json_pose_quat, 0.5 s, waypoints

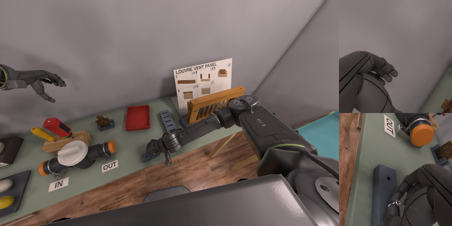R 342 33 822, 5 -1 -100, 34 94 0, 0, tips 15 30 91, 17 44 92, 6 37 60, -8 34 53, -18 33 48. L 514 341 1151, 14 -3 -99, -97 17 -14, 63, tips 13 -2 104, 18 -77 105, 4 -77 105, -11 -77 102, -23 -76 91. Base. Head -10 52. Camera 127 -11 1433, 61 -11 -79, -18 -98 0
{"right": {"position": [0.342, 0.033, 0.822], "rotation": [0.026, 0.173, 0.985, -0.002], "gripper": 0.000, "thumb": [0.015, 0.030, 0.091], "index": [0.017, 0.044, 0.092], "middle": [0.006, 0.037, 0.060], "ring": [-0.008, 0.034, 0.053], "little": [-0.018, 0.033, 0.048]}, "left": {"position": [0.514, 0.341, 1.151], "rotation": [0.044, -0.641, 0.764, -0.055], "gripper": 0.063, "thumb": [0.013, -0.002, 0.104], "index": [0.018, -0.077, 0.105], "middle": [0.004, -0.077, 0.105], "ring": [-0.011, -0.077, 0.102], "little": [-0.023, -0.076, 0.091]}, "base": [0.000, 0.000, 0.000], "head": [-0.176, 0.906]}

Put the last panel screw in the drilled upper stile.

{"right": {"position": [0.342, 0.031, 0.862], "thumb": [0.015, 0.032, 0.090], "index": [0.017, 0.042, 0.091]}, "left": {"thumb": [0.013, -0.001, 0.104], "little": [-0.023, -0.078, 0.090]}}
